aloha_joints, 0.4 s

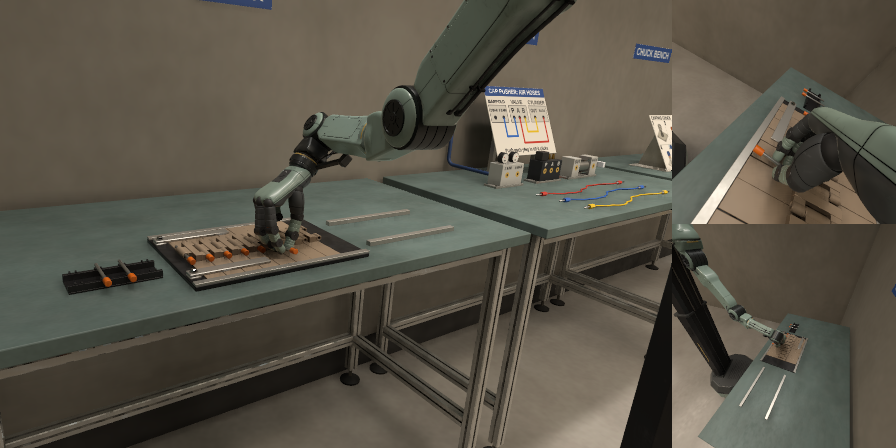R joints 24 36 48 36 -97 -93, 619 -111 36, -15 4 -99, 29 96 0, 4, tips 20 44 149, 31 67 150, 9 67 150, -13 51 68. Torso joints 769. Camera -80 638 403, 57 -76 -30, -79 -62 7
[0.413, 0.635, 0.841, 0.626, -1.694, -1.630, 0.04, 0.020, 0.044, 0.149, 0.031, 0.067, 0.150, 0.009, 0.067, 0.150, -0.013, 0.051, 0.068, 0.769]

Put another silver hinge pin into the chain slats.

[0.413, 0.636, 0.841, 0.626, -1.694, -1.630, 0.10, 0.020, 0.039, 0.148, 0.031, 0.073, 0.150, 0.008, 0.073, 0.150, -0.013, 0.050, 0.069, 0.769]
